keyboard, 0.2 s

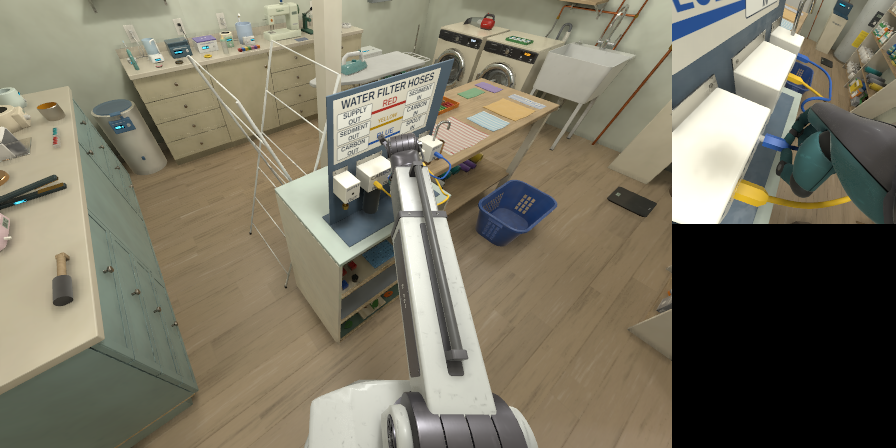R 200 587 700, -31 94 16, 85 20 49, 0, tips 14 41 103, 19 59 103, 7 32 73, -8 29 67, -17 30 58. Base. Head 0 49. Camera 1682, 0 75 66, 100 0 0

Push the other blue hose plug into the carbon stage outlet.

> a1 f2 w2 k1 middle 0 1 -2 ring 0 0 -1 little 0 1 0
